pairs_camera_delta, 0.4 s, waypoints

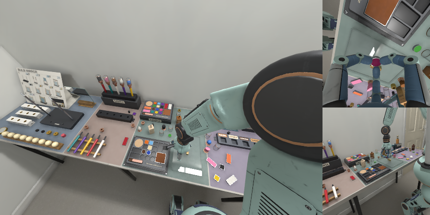R 106 255 630, 1 66 75, 23 -73 64, 20, tips 0 -19 132, 15 9 132, -15 9 132. Base. Camera 713, 0 -66 -75

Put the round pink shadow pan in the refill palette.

position x=-123 y=+3 z=+5 rotation rx=+0.0 ry=-1.3 rz=-0.7 grip=-15 thumb thumb_x=+0 thumb_y=+3 thumb_z=-2 index index_x=-4 index_y=-2 index_z=-2 middle middle_x=+4 middle_y=-2 middle_z=-2 | base forward=+0 left=+0 turn_left=+0.0
